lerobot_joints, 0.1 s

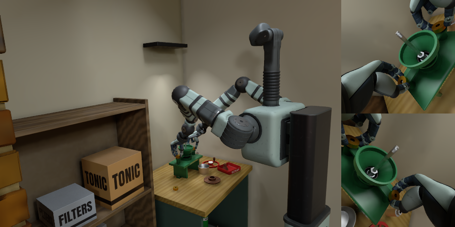R joints 122 4 25 89 14 2 -19, 605 -77 139, 0 0 -100, 95 31 0, 19, tips 7 23 103, 20 53 105, 6 56 105, -8 36 47. L joints 119 8 43 97 45 14 0, 569 81 140, 1 2 -100, -100 -5 -1, 18, tips 19 -23 104, 21 -54 105, 4 -54 105, -8 -35 48. Torso joints 759. Base. Camera -462 957 639, 76 -62 -18, -64 -77 -5
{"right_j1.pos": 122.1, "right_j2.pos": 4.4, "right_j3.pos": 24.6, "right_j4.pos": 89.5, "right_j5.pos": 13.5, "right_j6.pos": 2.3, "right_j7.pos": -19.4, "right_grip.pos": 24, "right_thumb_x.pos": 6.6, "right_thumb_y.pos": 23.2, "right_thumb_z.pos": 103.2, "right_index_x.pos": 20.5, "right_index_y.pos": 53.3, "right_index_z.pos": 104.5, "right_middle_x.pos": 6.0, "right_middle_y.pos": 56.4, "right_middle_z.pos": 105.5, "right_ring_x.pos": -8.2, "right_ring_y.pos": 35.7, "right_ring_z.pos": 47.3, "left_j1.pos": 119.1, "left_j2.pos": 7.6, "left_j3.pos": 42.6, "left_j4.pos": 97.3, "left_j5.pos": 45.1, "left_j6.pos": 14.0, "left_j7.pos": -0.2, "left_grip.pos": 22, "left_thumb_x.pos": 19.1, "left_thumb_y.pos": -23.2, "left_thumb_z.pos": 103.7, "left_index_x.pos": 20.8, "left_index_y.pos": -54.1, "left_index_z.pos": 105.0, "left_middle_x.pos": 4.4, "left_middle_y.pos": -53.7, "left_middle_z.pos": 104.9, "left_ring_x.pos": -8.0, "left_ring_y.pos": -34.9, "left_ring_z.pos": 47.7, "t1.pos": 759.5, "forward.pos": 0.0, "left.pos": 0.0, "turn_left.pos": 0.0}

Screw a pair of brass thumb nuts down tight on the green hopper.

{"right_j1.pos": 122.2, "right_j2.pos": 4.4, "right_j3.pos": 24.6, "right_j4.pos": 89.4, "right_j5.pos": 13.7, "right_j6.pos": 2.1, "right_j7.pos": -19.4, "right_grip.pos": 6, "right_thumb_x.pos": 13.6, "right_thumb_y.pos": 36.2, "right_thumb_z.pos": 100.2, "right_index_x.pos": 19.4, "right_index_y.pos": 47.2, "right_index_z.pos": 102.5, "right_middle_x.pos": 5.0, "right_middle_y.pos": 48.4, "right_middle_z.pos": 102.5, "right_ring_x.pos": -8.1, "right_ring_y.pos": 35.2, "right_ring_z.pos": 47.7, "left_j1.pos": 119.1, "left_j2.pos": 7.6, "left_j3.pos": 42.6, "left_j4.pos": 97.3, "left_j5.pos": 44.9, "left_j6.pos": 13.9, "left_j7.pos": -0.3, "left_grip.pos": 4, "left_thumb_x.pos": 14.1, "left_thumb_y.pos": -36.2, "left_thumb_z.pos": 100.7, "left_index_x.pos": 18.8, "left_index_y.pos": -47.1, "left_index_z.pos": 103.0, "left_middle_x.pos": 4.4, "left_middle_y.pos": -47.7, "left_middle_z.pos": 102.9, "left_ring_x.pos": -9.0, "left_ring_y.pos": -35.7, "left_ring_z.pos": 47.0, "t1.pos": 759.4, "forward.pos": -0.1, "left.pos": -0.1, "turn_left.pos": 0.0}
